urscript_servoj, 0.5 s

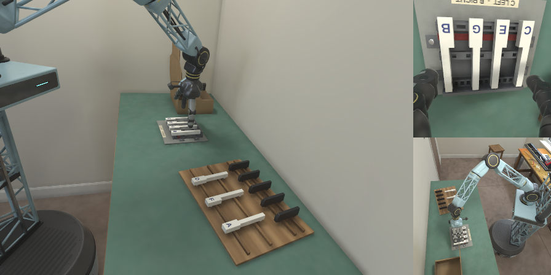R joints -4 57 45 93 -36 46 -59, 636 441 110, -11 16 -98, -47 86 19, 126, tips 0 -75 182, 30 121 160, 0 74 182, -30 123 158. Torso joints 579. Base. Camera 879 -593 555, -12 87 -47, 98 18 10
servoj([-0.0639, 0.9970, 0.7856, 1.6193, -0.6325, 0.8082, -1.0323])
rq_move(44)
set_thumb([0.000, -0.075, 0.182])
set_index([0.030, 0.121, 0.160])
set_middle([0.000, 0.074, 0.182])
set_ring([-0.030, 0.123, 0.158])
set_torso([0.579])
set_base([0.000, 0.000, 0.0000])

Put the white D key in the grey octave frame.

servoj([-0.0619, 0.9970, 0.7856, 1.6198, -0.6326, 0.8082, -1.0340])
rq_move(0)
set_thumb([0.000, -0.090, 0.176])
set_index([0.030, 0.125, 0.156])
set_middle([0.000, 0.086, 0.178])
set_ring([-0.030, 0.125, 0.157])
set_base([0.000, 0.000, 0.0003])
